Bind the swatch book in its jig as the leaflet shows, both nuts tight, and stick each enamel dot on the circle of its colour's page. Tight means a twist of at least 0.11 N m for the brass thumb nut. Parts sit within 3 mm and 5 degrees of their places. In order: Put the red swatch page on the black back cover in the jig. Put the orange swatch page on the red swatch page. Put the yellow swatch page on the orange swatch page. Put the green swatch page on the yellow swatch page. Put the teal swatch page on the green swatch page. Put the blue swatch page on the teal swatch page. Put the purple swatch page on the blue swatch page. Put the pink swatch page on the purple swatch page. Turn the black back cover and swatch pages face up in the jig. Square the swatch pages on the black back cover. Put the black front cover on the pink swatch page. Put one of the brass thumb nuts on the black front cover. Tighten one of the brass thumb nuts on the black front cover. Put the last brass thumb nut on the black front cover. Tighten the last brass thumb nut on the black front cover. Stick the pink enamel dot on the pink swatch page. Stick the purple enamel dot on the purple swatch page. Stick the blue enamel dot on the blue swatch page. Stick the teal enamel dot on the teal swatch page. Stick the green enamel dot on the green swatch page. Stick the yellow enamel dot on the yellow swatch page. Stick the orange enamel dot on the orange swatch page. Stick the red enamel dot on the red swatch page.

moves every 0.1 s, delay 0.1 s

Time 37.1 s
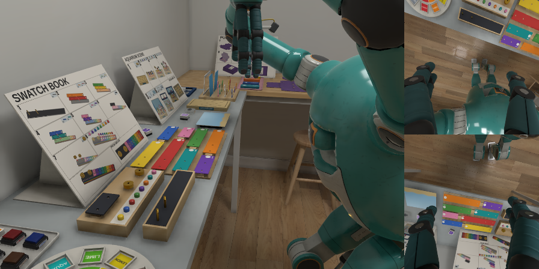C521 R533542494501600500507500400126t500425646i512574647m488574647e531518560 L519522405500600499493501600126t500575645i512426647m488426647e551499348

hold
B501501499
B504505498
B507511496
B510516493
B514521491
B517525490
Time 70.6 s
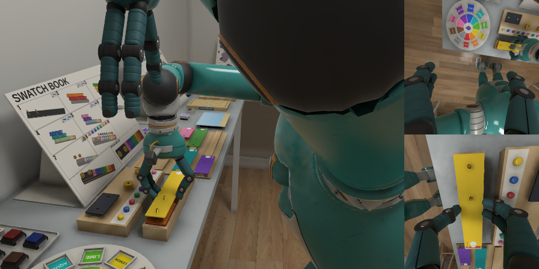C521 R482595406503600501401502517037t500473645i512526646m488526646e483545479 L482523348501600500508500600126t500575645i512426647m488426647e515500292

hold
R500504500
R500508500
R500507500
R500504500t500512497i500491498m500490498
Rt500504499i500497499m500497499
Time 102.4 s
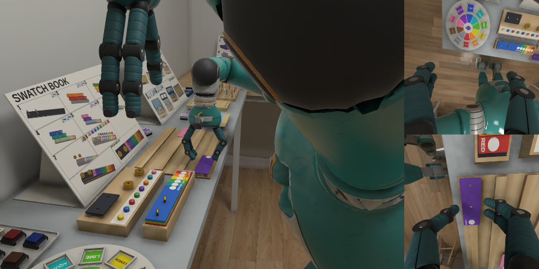C521 R502597461500600500402500518045t500468645i512530646m488531646e521551532 L482523348501600500508500600126t500575645i512426647m488426647e515500292

R501500502501501500500
R500500500
hold
R499502499e497510497
R500509498500501500500e494540489
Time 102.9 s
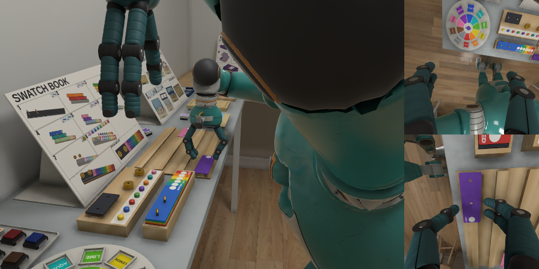C521 R502597463500600500402500518045t500468645i512530646m488531646e521560532 L482523348501600500508500600126t500575645i512426647m488426647e515500292

R500513498499503499500e496547486
R500509499e500525493
Re500506498
hold
hold
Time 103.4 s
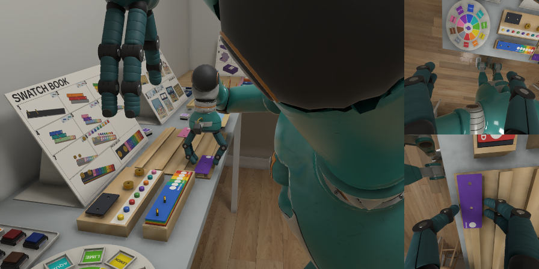C521 R502601462501600499402501521045t500468645i512530646m488531646e520575528 L482523348501600500508500600126t500575645i512426647m488426647e515500292

hold
R499502495e495496498
R498504489e491493496
R498506491500500501500e494498496
R499507496e499505497
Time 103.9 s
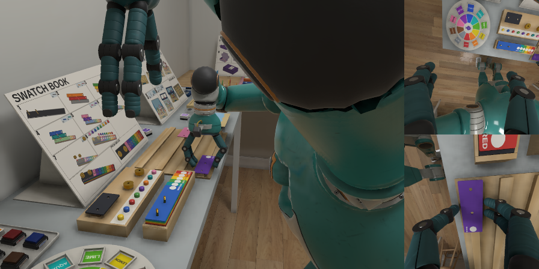C521 R502602459500600500402500521045t500468645i512530646m488531646e517573527 L482522348501600500508500600126t500575645i512426647m488426647e515500292

R500505499
hold
Rm500500501
Rt500504500i500497501m500497501
Rt500505500i500496501m500496501
R500502500500499499500t500505500i500496500m500495500
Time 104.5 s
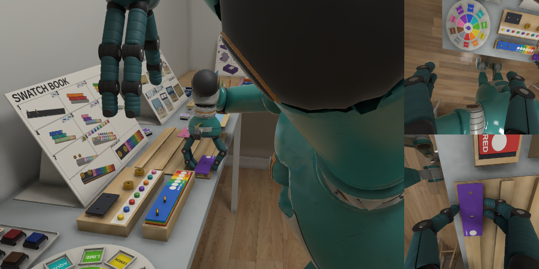C521 R502604459499600500402499521044t500469645i512530646m488530646e517574526 L482523348501600500508500600126t500575645i512426647m488426647e515500292

Rt500505499i500496499
Rt500514496i500488497m500488497
Rt500522492i500482495m500482495
R502501499t500519493i500483495m500483495
R501496499t500515495i500487497m500487497e499490502
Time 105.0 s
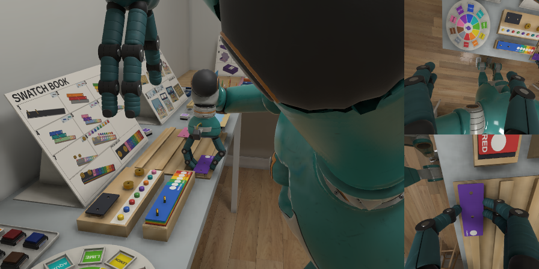C521 R502604459499600500402499520036t500474645i512527646m488527646e517574526 L482523348501600500508500600126t500575645i512426647m488426647e515500292

R501490500t500514496e498479505
R500485500e498474507
R500485500e498476504
R500491500e499486502
hold
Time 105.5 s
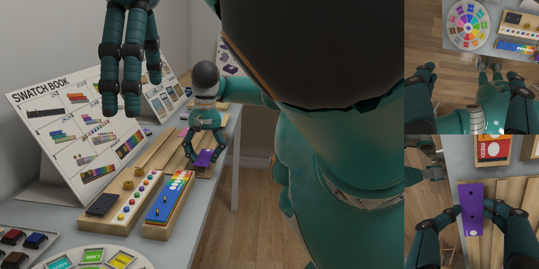C521 R502598459500600500402500520037t500473645i512527646m488527646e516564528 L482523348501600500508500600126t500575645i512426647m488426647e515500292

hold
hold
R500492498e498488501
R498484494e493476499
R493482481e479473488
R488484468t500514496i500488498m500489498e467472475
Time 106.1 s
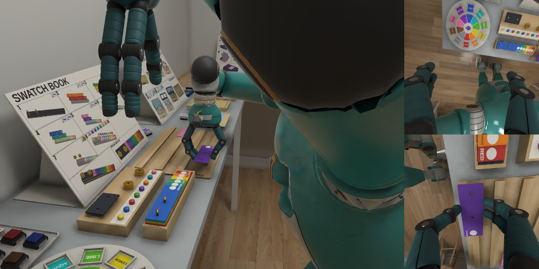C521 R501594458500600500402500520037t500473645i512527646m488527646e514558528 L482523348501600500508500600126t500575645i512426647m488426647e515500292

R484489458e462472466
R482494454e463476461
R482497453500499500500t500513496i500489497e465485456
R482497452t500512496m500489497e470483457
R482497452i500490497m500490497e475485457
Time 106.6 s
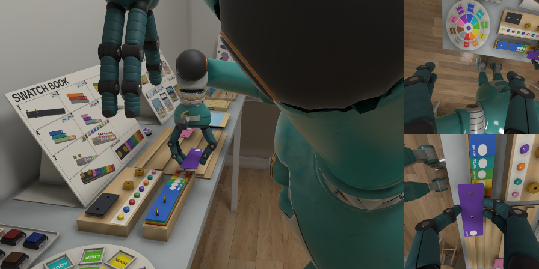C521 R494589435501600501402501520037t500473645i512527647m488527647e495545508 L482523348501600499508501600126t500575645i512426647m488426647e515500292

R482497453t500511497
R482497452t500512497
R483497453500499501500t500513496i500490497
R484498456t500514496m500490498
R485501461
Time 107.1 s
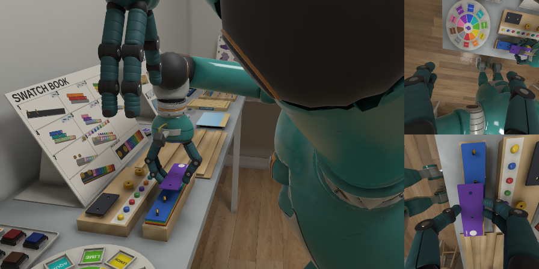C521 R484588408501600501402500519037t500473645i512527646m488527646e484540481 L482523348501600499508501600126t500575645i512426647m488426647e515500292

R490507475i500489498
R496512489
R499511497
R500507500
R500505500
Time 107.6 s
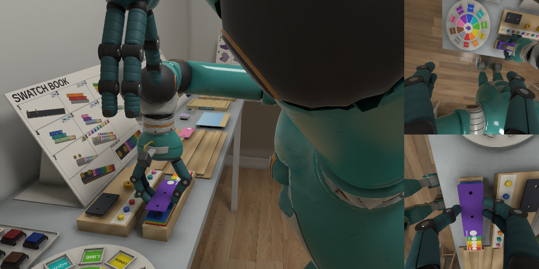C521 R480591396500600501402500518037t500473645i512527647m488527646e482542469 L482523348501600499508500600126t500575645i512426647m488426647e515500292

R500503500
R500502500
Rt500512497i500490498m500490498
hold
Rm500491498
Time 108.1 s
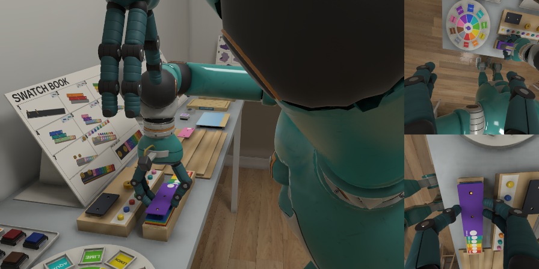C521 R480593396500600501402500519037t500473645i512527647m488527647e482543470 L482523348501600500508500600126t500575645i512426647m488426647e515500292

hold
R500501501
R500503501
R500505500t500511497i500491498
R500504500
R500502500m500492498
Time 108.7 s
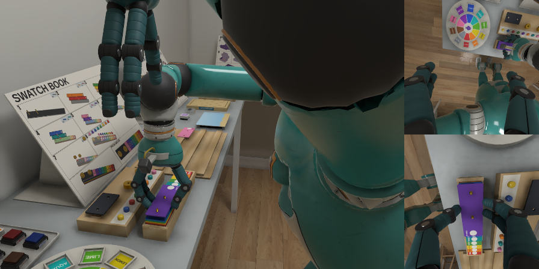C521 R480594396500600501402500519037t500473645i512527647m488527647e482544470 L482523348501600500508500600126t500575645i512426647m488426647e515500292

hold
hold
hold
R499501500
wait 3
R499502499
hold
R500501500
hold
